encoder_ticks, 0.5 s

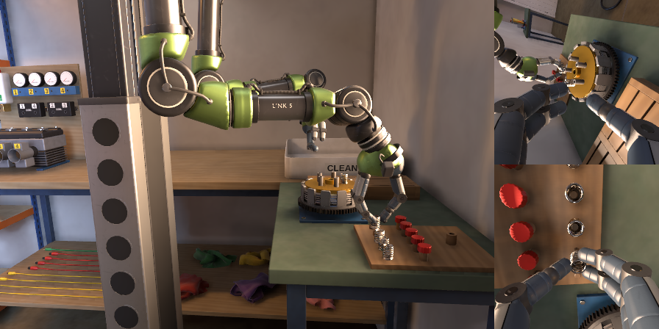R joints -14 -7 96 -10 -51 -165, 466 -137 904, -2 -1 -100, -100 -5 3, 8, tips 0 -14 145, 12 10 146, -12 13 147. L joints 23 -13 110 20 -108 -97, 362 173 1015, 9 -87 -48, -20 46 -87, 21, tips 0 20 145, 12 -18 146, -12 -18 146. Torso joints 810. Base. Camera 296 -873 1167, -13 97 -20, 99 12 -3
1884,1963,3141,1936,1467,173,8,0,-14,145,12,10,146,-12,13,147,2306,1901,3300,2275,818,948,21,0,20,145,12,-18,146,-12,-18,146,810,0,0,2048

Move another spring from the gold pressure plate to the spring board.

1882,1967,3110,1930,1495,181,0,0,-6,142,12,6,144,-12,4,144,2306,1901,3300,2275,818,948,21,0,20,145,12,-18,146,-12,-17,146,811,0,0,2048
